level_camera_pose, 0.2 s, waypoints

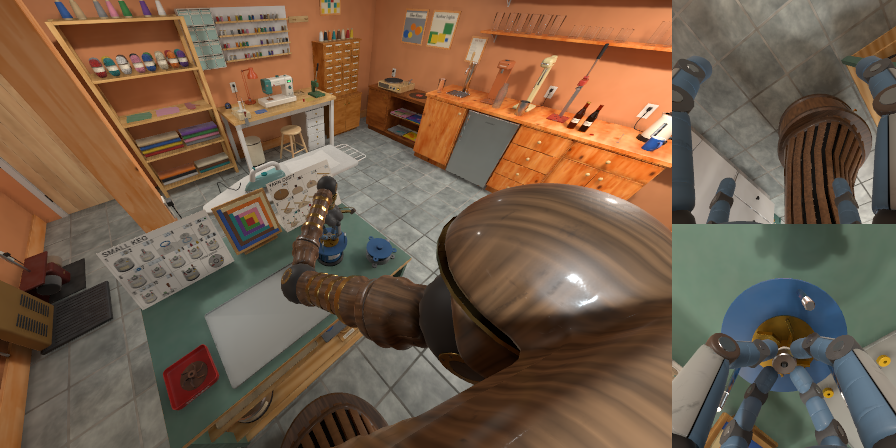R -31 816 724, 1 100 0, -68 1 -74, 28, tips 0 -23 179, 24 0 180, 0 24 179, -25 0 179. L -464 925 -399, 0 100 0, -76 0 65, 195, tips 0 110 179, 110 0 179, 0 -110 179, -110 0 179. Base. Head -36 46. Camera 1791, 0 72 70, 100 0 0
R492704431501600500432501426028t500500500i500500500m500500500r500500500 L384731150500600500424500565195t500500500i500500500m500500500r500500500 B500500500 E500500

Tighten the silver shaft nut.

R492704431500600500445500417018t500506497i490500495m500490496r509500496
